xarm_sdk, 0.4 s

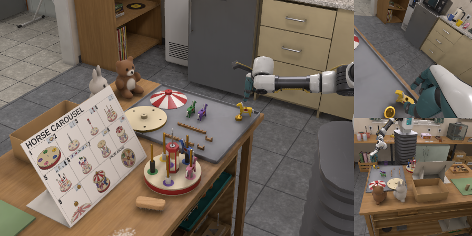R 378 -635 906, 20 -1 -98, 5 -100 2, 17, tips 15 25 124, 15 69 125, 6 44 74, -10 40 66, -21 39 60. Base. Camera 311 1054 1860, 17 -83 -54, -98 -20 0
arm.set_servo_cartesian([377.6, -634.9, 906.1, 178.8, -11.7, 3.3])
arm.set_gripper_position(148)
arm.move_thumb(14.7, 24.7, 124.1)
arm.move_index(15.1, 69.0, 124.9)
arm.move_middle(6.4, 43.8, 74.0)
arm.move_ring(-9.9, 40.3, 66.0)
arm.move_little(-21.0, 38.7, 60.0)
base.move(0.0, 0.0, 0.0)

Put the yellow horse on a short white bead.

arm.set_servo_cartesian([376.5, -645.0, 881.7, 179.9, -14.9, 0.9])
arm.set_gripper_position(150)
arm.move_thumb(14.8, 24.4, 124.1)
arm.move_index(14.5, 69.1, 124.8)
arm.move_middle(6.5, 43.9, 73.3)
arm.move_ring(-10.0, 40.1, 65.3)
arm.move_little(-20.8, 38.6, 60.1)
base.move(0.0, -0.1, 0.0)
